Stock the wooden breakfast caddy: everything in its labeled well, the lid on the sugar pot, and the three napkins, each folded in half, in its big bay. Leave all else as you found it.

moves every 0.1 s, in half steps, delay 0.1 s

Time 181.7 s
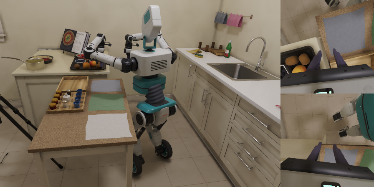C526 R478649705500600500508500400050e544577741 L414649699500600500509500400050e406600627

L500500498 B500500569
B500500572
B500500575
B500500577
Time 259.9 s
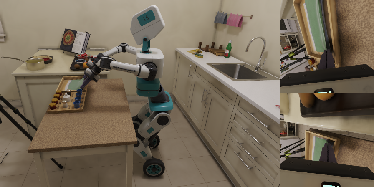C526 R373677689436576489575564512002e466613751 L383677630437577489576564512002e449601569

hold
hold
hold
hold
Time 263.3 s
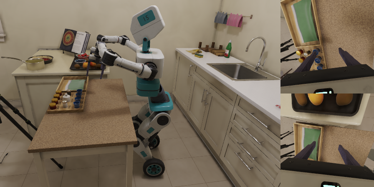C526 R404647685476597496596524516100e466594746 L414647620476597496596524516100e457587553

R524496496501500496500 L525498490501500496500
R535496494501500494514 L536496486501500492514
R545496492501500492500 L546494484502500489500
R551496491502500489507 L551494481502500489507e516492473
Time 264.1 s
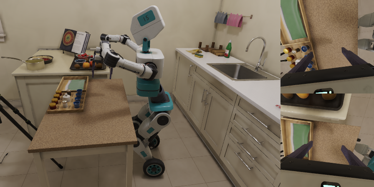C526 R421645682488599498598512516126e467593746 L432645614489599499598511516126e461586543

R528496495 L530498489
R518498497499500496500 L519498493501498496500
hold
hold
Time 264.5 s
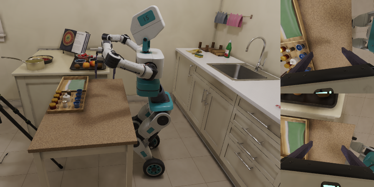C526 R427645681492600499598508516126e467592746 L438645611493600499598507517126e463586540

hold
hold
hold
hold
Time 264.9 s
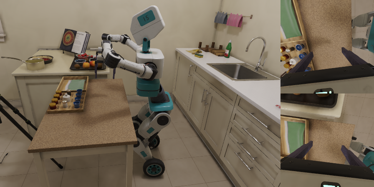C526 R427645681493600499598507516126e468592746 L438645612493600499598507517126e463586540

hold
hold
hold
hold
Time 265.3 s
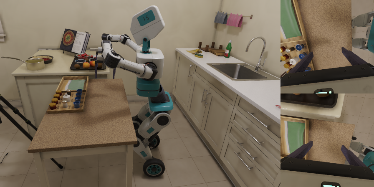C526 R427645681493600499598507516126e467592746 L438645612493600499598507517126e463586540

done
